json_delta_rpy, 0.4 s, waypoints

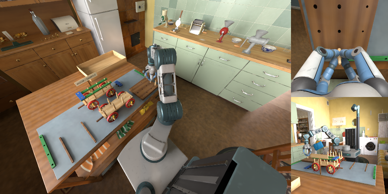R 511 -387 863, 0 0 -100, 79 -61 0, 7, tips 0 -12 157, 13 0 157, 0 14 157, -14 0 157. Base. Camera -2 114 1489, 47 -40 -79, -65 -76 0

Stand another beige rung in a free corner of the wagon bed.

{"arm": {"position": {"x": 0.0, "y": 0.0, "z": 20.0}, "rotation": {"roll": -0.1, "pitch": 0.4, "yaw": 0.2}, "grip": 0.00, "thumb": {"thumb_x": 0.0, "thumb_y": 12.1, "thumb_z": -5.9}, "index": {"index_x": -17.6, "index_y": 0.0, "index_z": -9.9}, "middle": {"middle_x": 0.0, "middle_y": -19.1, "middle_z": -10.8}, "ring": {"ring_x": 16.5, "ring_y": 0.0, "ring_z": -9.6}}}
